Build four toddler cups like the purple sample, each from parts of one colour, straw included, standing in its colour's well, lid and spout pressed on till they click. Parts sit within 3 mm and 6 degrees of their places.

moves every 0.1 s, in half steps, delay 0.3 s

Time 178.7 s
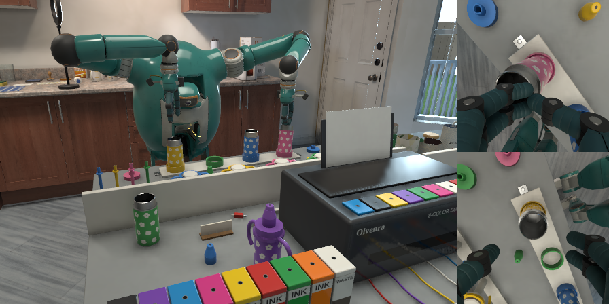C520 R451572524501600501502499600073t500454646i512545647m488545646e381516496 L560589564503600508464509407000t500507641i512490644m488490644e582511627

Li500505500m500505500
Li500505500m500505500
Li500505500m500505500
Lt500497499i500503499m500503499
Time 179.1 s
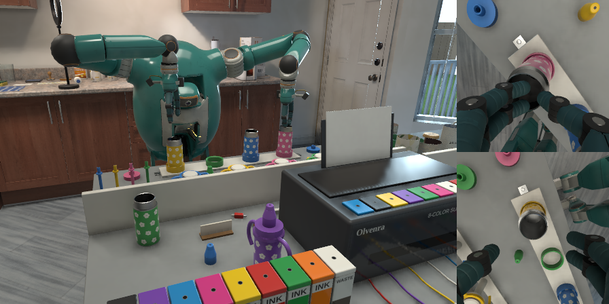C520 R451572524501600501502499600073t500454646i512545647m488545646e381516496 L560589564503600508464508407007t500514645i512490646m488490646e582511627

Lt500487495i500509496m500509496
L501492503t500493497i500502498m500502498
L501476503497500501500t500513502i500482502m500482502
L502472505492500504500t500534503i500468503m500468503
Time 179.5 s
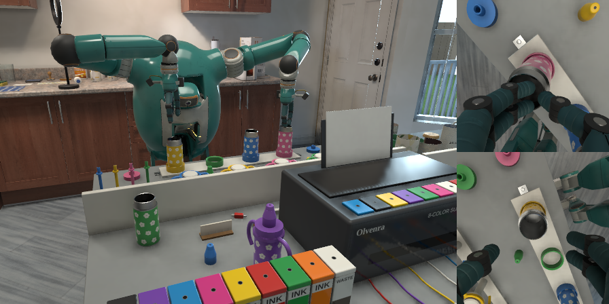C520 R451572524501600501502499600073t500454646i512545647m488545646e381516496 L560589564503600508464508407003t500514645i512494646m488494646e582511627

L504480508486500504500t500537502i500464502m500465502
L504488508488500504500t500526500i500471499m500471499
Lm500482499
Li500491499
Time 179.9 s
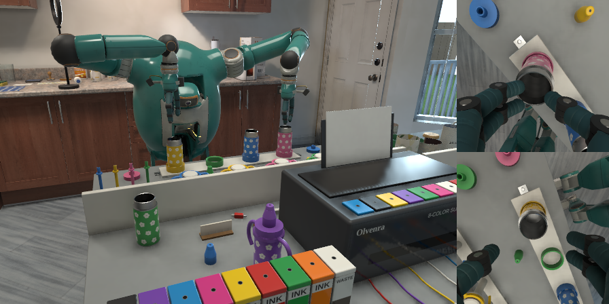C520 R451572524501600501502499600073t500454646i512545647m488545646e381516496 L561585564501600504464504407034t500529646i512477648m488477648e581508630

hold
hold
hold
hold
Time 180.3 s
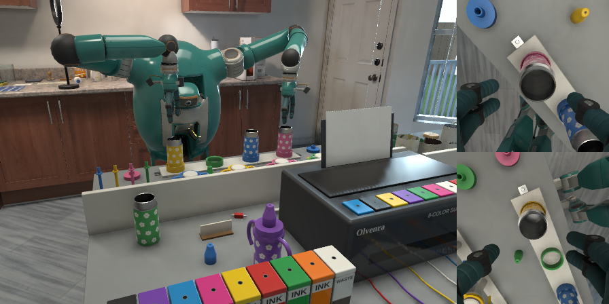C520 R451572524501600501502499600073t500454646i512545647m488545646e381516496 L561584565500600500464500407075t500547645i512455646m488455647e578505635

hold
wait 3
L494502475
L489504446
L482504422
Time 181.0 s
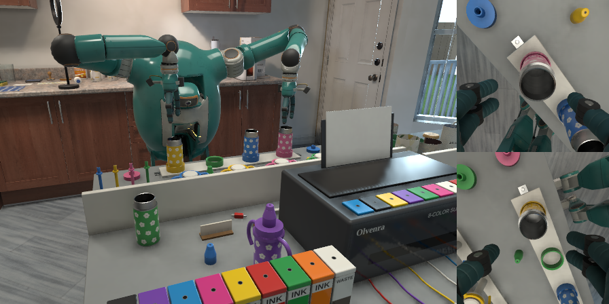C520 R451572524501600501502499600073t500454646i512545647m488545646e381516496 L561584565500600500464500407076t500547645i512454646m488454647e579505635

L481504407
L478504402
L479504402
L478504402e497540398
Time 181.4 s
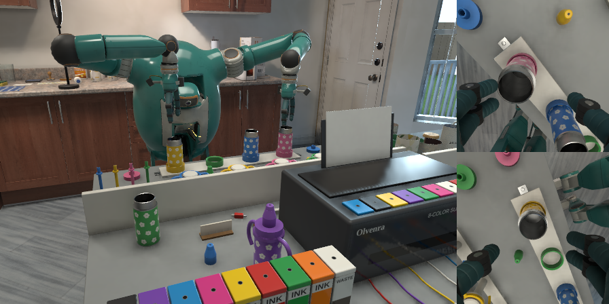C520 R451572524501600501502499600073t500454646i512545647m488545646e381516496 L560584557500600500464500407076t500547645i512454646m488454647e583512624

L479506400
L479504400
L477506401
L479504402
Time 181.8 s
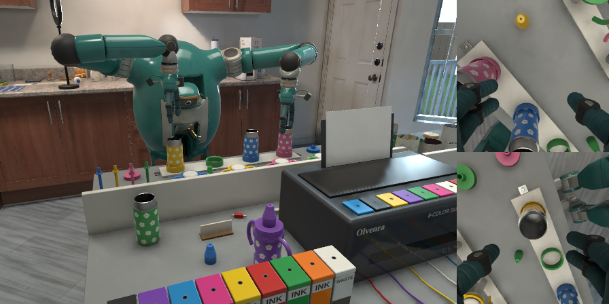C520 R451572524501600501502499600073t500454646i512545647m488545646e381515496 L555585536499600501464500407076t500547645i512454646m488454647e585523601

L479506402
L478506402
L478510408
L486524436
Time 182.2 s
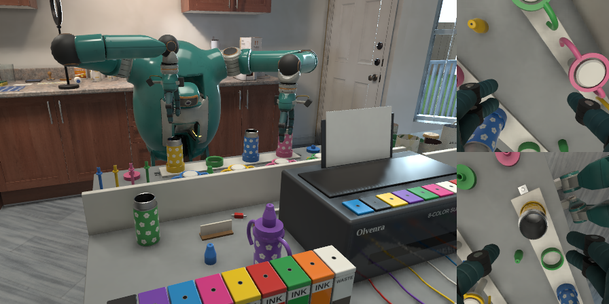C520 R451572524501600501502499600073t500454646i512545647m488545646e381515496 L550586514499600501464501407076t500547645i512454646m488454647e579530580

L493534466
L498524487
hold
L502502501
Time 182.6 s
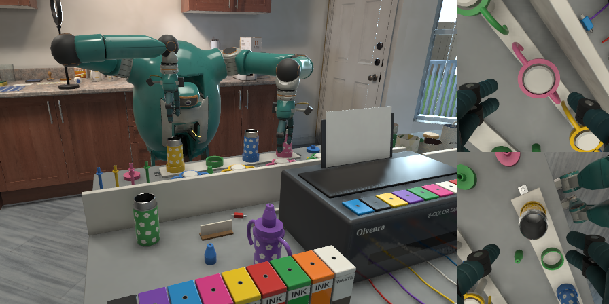C520 R451572524501600501502499600073t500454646i512545647m488545646e381515496 L545590493500600501464501407076t500547645i512454646m488454647e569533563

hold
hold
hold
L499520502
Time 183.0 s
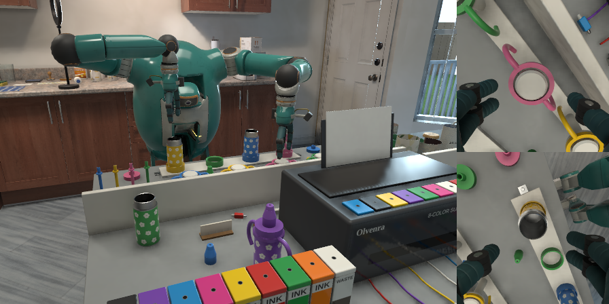C520 R451572524501600501502499600073t500454646i512545647m488545646e381515496 L545593491500600500464500407076t500547645i512454646m488454647e568535562

L499542504
L497550503
L498540499
L500524500
hold
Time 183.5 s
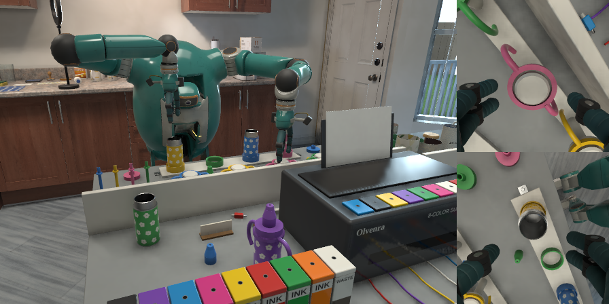C520 R451572524501600501502499600073t500454646i512545647m488545646e381515496 L545596491500600500464500407076t500547645i512454646m488454647e568537562

hold
hold
Lt500495500i500504500m500504500
Li500505500m500505500
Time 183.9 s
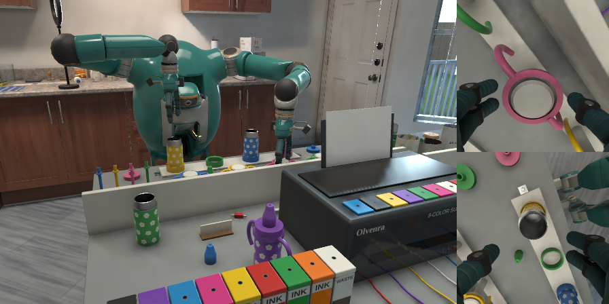C520 R451572524501600501502499600073t500454646i512545647m488545646e381515496 L545603492500600500464500407076t500547645i512454646m488454647e568540562

Lt500495500i500505500
Lt500495500i500505500m500505500
Lt500495500i500505500m500505500
Lt500495500i500505500m500505500
Lt500501500i500505500m500500499
Lt500493499m500505499
Lt500485498i500510499m500511499
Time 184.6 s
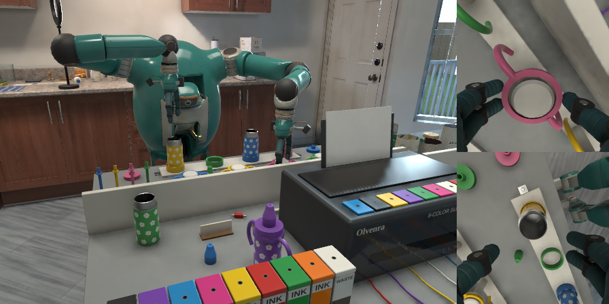C520 R451572524501600501502499600073t500454646i512545647m488545646e381515496 L545603492500600500464500407062t500540645i512461647m488461647e568540562

Lt500477496i500514498m500516498
Lt500479496i500515498
Lt500479495i500517497m500517497
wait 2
L500470500
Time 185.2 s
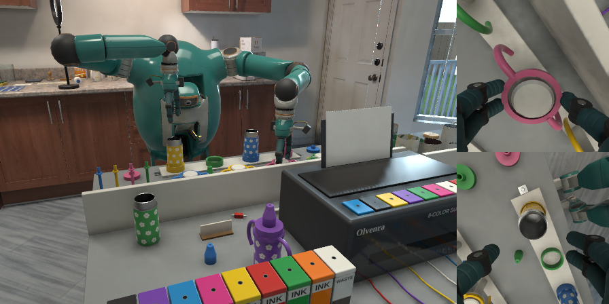C520 R451572524501600501502499600073t500454646i512545647m488545646e381515496 L545603492500600500464500407059t500538645i512462647m488461646e568540562

L501438504
L504414518
L508410539
L515422562
L521446587500500500500
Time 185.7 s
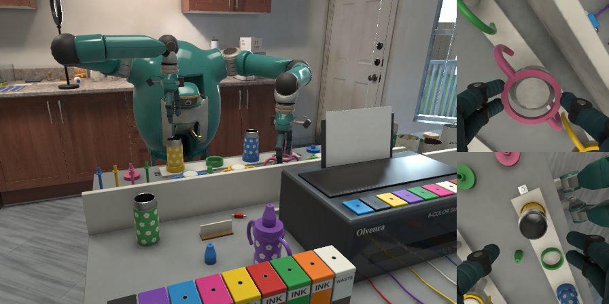C520 R451572524501600501502499600073t500454646i512545647m488545646e381515496 L545596492500600500464500407059t500538645i512462647m488461646e569537563

L523468601
L525482606e542470599
L525488608
L525490608500500500500
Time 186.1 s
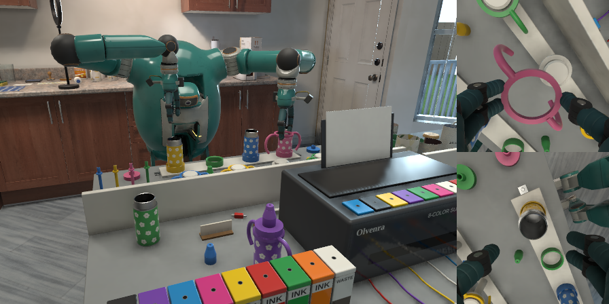C520 R451572524501600501502498600073t500454646i512545647m488545646e381515496 L548580505500600499464500407059t500538645i512462647m488461646e576528574

L525488608
L525488608
L523490607
L523496605
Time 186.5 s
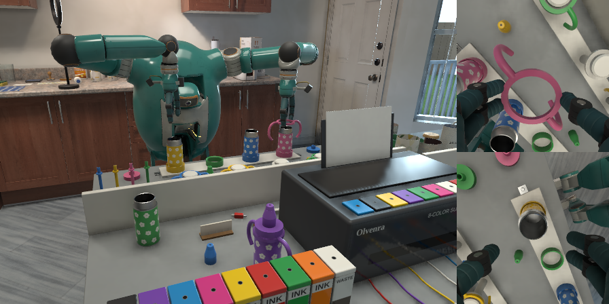C520 R451572524501600501502499600073t500454646i512545647m488545646e381516496 L553576528500600499464499407059t500538645i512462647m488461646e584522597

L523522594
L518548578
L511560548
L504558518
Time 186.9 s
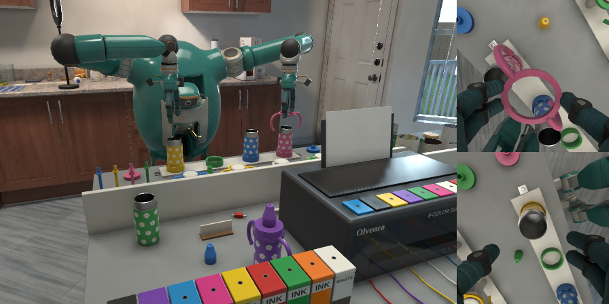C520 R451572524501600501502499600073t500454646i512545647m488545646e381516496 L558575551500600498464499407059t500538645i512462647m488461646e583511623

L501536503
L500512500
hold
hold
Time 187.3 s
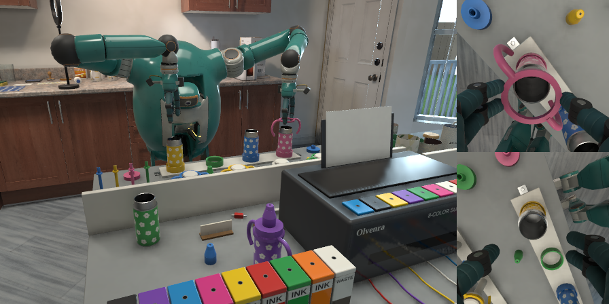C520 R451572524501600501502499600073t500454646i512545647m488545646e381516496 L561586563500600499464499407059t500538645i512462647m488461646e580506633

L500510500
L500522500
L500526500
L500526500
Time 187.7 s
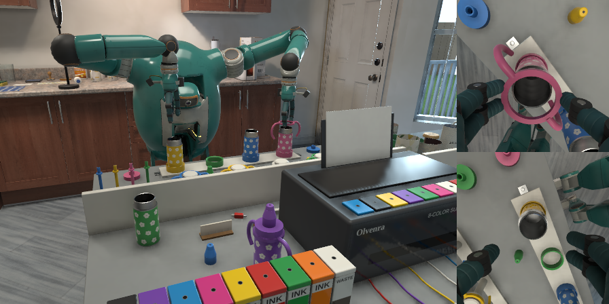C520 R451572524501600501502499600073t500454646i512545647m488545646e381515496 L561588563500600499464499407059t500538645i512462647m488461646e580507632

L500526500
L500524500
L500514500
hold
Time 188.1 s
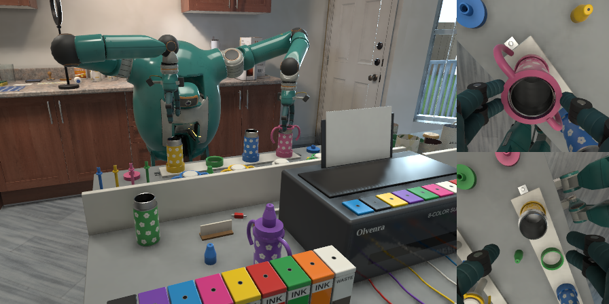C520 R451572524501600501502499600073t500454646i512545647m488545646e381516496 L561593563500600499464499407059t500538645i512462647m488461646e581508631

L500500500
hold
R496500499500498500500 Lt500484497i500513498m500513498
R482500490500492500500 Lt500495500i500504500m500505500
R463500479500484500500 L500498500t500501500i500499500m500499500
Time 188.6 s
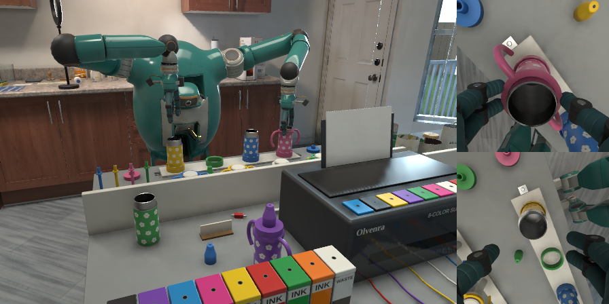C520 R451572524501600501502499600073t500454646i512545647m488545646e381516496 L561596563500600499464499407059t500538645i512462647m488461646e581510630

R443500470500474500500 Lt500502500i500498500m500498500
R432500464500468500500 L498492499t500503500i500497500m500496500
R427500460500468500500 L498468499t500503500i500496500m500496500
R427500460499466502500 L498444495t500507500i500493500m500494500
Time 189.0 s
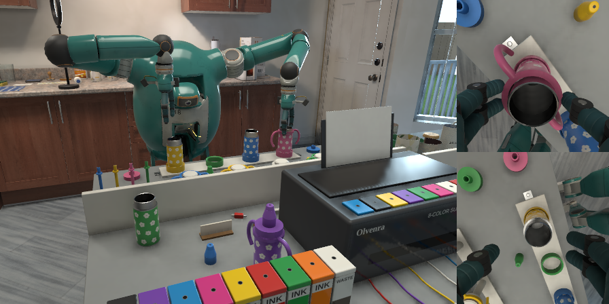C520 R447572522501600501495499600073t500454646i512545647m488545646e376516497 L561596563500600499464499407061t500540646i512462647m488461647e581510630

R424500462499466502500 L482440473t500505500i500495500m500496500
R427500460500466500500 L466452444
R428500458498466499500 L453478421e528550406
R428500458497466501500 L446500410
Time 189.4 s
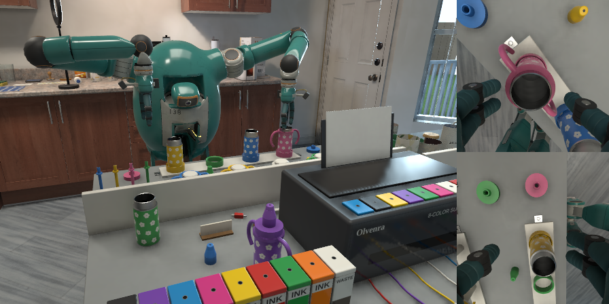C520 R429572513500600501468499595073t500454646i512545647m488545646e357517504 L560588562500600499464499407072t500545646i512456647m488455647e580507632

R429500461499466502500 L443510407
R431500462500468500500 L441512406
R443500468500474500500 L441512406
R459500478500480500500 L441514406
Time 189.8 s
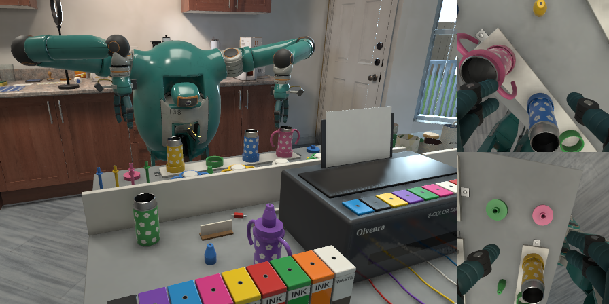C520 R413572504500600501445500584073t500454646i512545647m488545646e341516515 L549584545500600499464499407075t500547646i512454647m488454647e585517614

R479500488500488500500 L443514407
L443512407500500500500e457522397
R500500500 L443512407
L443512407
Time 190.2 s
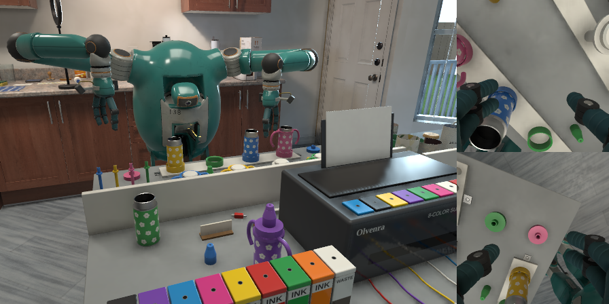C520 R402572498501600501432500573073t500454646i512545647m488545646e333514524 L537587524500600500464500407075t500547646i512454647m488454647e582528587

L441512408
L442512409
L442512409
L444510411499500502500
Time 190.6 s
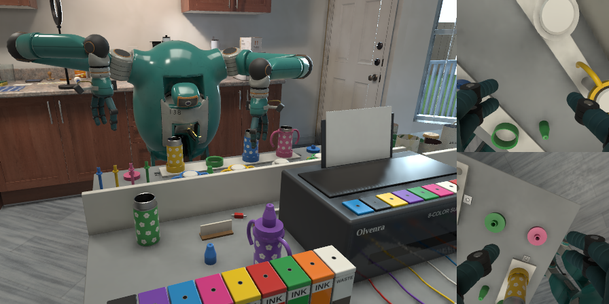C520 R402572498500600501431500572073t500454646i512545647m488545646e332514525 L524589504500600500464500407075t500547646i512454647m488454647e571533565

L454510425
L466508444
L483504469
hold
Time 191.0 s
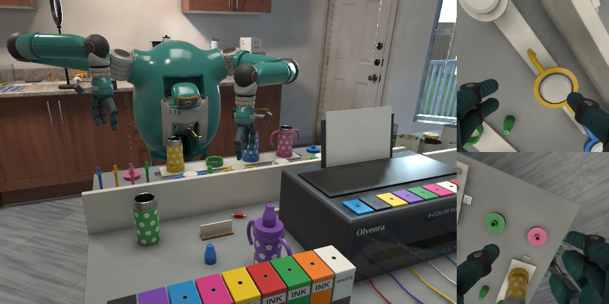C520 R402572498500600501431500572073t500454646i512545647m488545646e332514525 L511592484500600501464501407075t500547646i512454647m488454647e554535548

L500500500
hold
L500504500
L500522500
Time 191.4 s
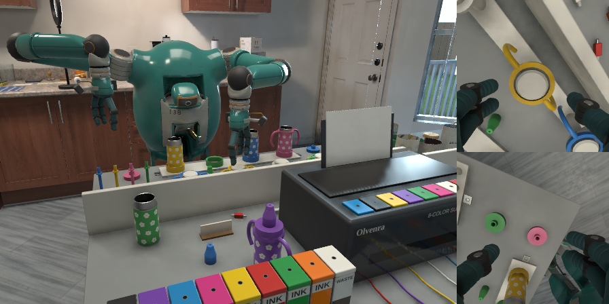C520 R402572498500600501431500572073t500454646i512545647m488545646e332514525 L508593479500600500464500407075t500547646i512454647m488454647e546536543

L499542502
L499548502
L500540500
L500524500
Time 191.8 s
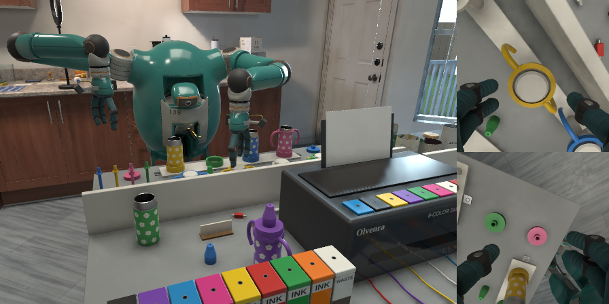C520 R402572498500600501431500572073t500454646i512545647m488545646e332514525 L508596479500600500464500407075t500547646i512454647m488454647e546537543

hold
hold
L500500500t500496500i500504500m500504500
Lt500495500i500505500m500505500
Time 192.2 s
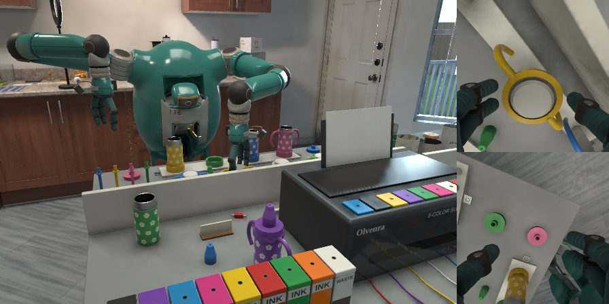C520 R402572498500600501431500572073t500454646i512545647m488545646e332514525 L508603479500600500464500407075t500547646i512454647m488454647e546541543

Lt500495500m500505500
Lt500495500i500505500m500505500
Lt500495500i500505500m500505500
Lt500495500i500505500m500505500
Lt500501500i500501500m500501500
Lt500493499i500505499m500505499
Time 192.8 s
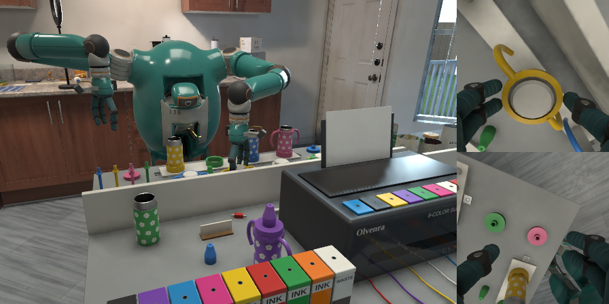C520 R402572498500600501431500572073t500454646i512545647m488545646e332514525 L508603479500600500464500407064t500541646i512460647m488460647e546541543

Lt500484497i500511498m500511498
Lt500478495i500515497m500516497
Lm500515498
Lt500478496i500516498m500517498
Lt500479496
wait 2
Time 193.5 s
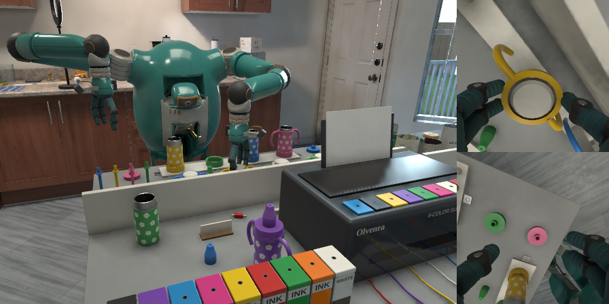C520 R402572498500600501431500572073t500454646i512545647m488545646e332514525 L508603479500600500464500407059t500538645i512462646m488462646e546541543

L497474503
L488448511
L463440528
L441450550
L429452558
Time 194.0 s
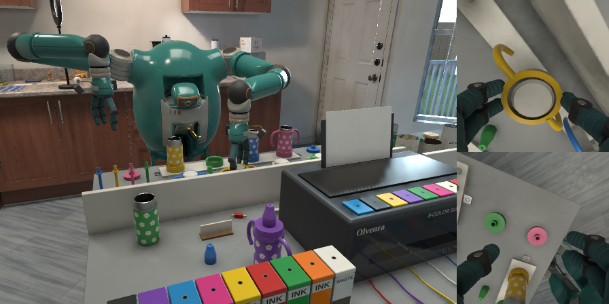C520 R402572498500600501431500572073t500454646i512545647m488545646e332514525 L508601479500600500464500407059t500538645i512462647m488461647e546540543

L427454560
L427454560
L427454560
L427454560
